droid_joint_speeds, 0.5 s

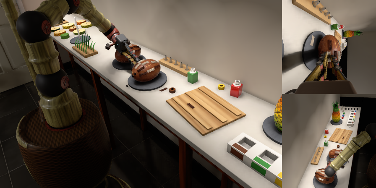R joints -46 1 69 62 -48 94 53, 480 169 948, 19 -87 -45, 7 -44 89, 11. Torso joints 126. Base. Camera 40 -921 1510, 31 77 -55, 89 -44 -11

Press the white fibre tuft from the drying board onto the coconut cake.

[0.01, -0.06, 0.12, -0.10, -0.01, 0.02, -0.03, 0.93, 0.000, 0.000, 0.000, 0.000]
